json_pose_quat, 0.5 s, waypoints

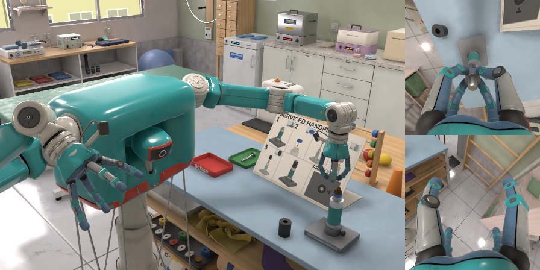R 351 -354 446, 74 20 -64, -2 -95 -31, 126, tips 0 -73 123, 72 0 123, 0 72 123, -72 0 123. L 520 398 225, 0 0 -100, -39 92 0, 21, tips 0 17 123, 17 0 123, 0 -17 123, -17 0 123. Base. Camera 906 -789 869, -56 73 -39, 79 61 0
{"right": {"position": [0.351, -0.354, 0.446], "rotation": [0.141, -0.904, 0.071, -0.397], "gripper": 0.126, "thumb": [0.000, -0.073, 0.123], "index": [0.072, 0.000, 0.123], "middle": [0.000, 0.072, 0.123], "ring": [-0.072, 0.000, 0.123]}, "left": {"position": [0.520, 0.398, 0.225], "rotation": [0.002, -0.200, 0.980, -0.001], "gripper": 0.021, "thumb": [0.000, 0.017, 0.123], "index": [0.017, 0.000, 0.123], "middle": [0.000, -0.017, 0.123], "ring": [-0.017, 0.000, 0.123]}, "base": [0.000, 0.000, 0.000]}

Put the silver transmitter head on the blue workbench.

{"right": {"position": [0.351, -0.353, 0.446]}, "left": {"position": [0.419, 0.415, 0.204], "rotation": [0.003, -0.201, 0.980, -0.001], "gripper": 0.006, "thumb": [0.000, 0.003, 0.116], "index": [-0.004, 0.000, 0.111], "middle": [0.000, 0.003, 0.112], "ring": [0.004, 0.000, 0.111]}}
